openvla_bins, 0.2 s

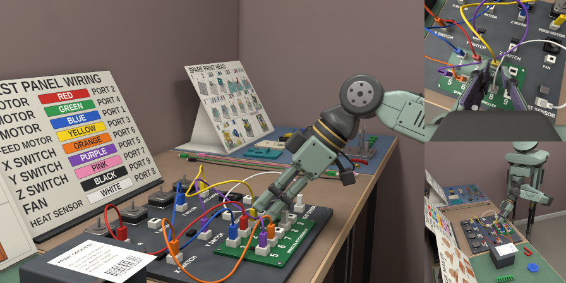R 100 111 834, -61 75 25, 15 -21 97, 23. Base. Camera 1199, 0 -98 -22

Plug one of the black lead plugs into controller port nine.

145 105 120 126 131 115 35 128 128 128
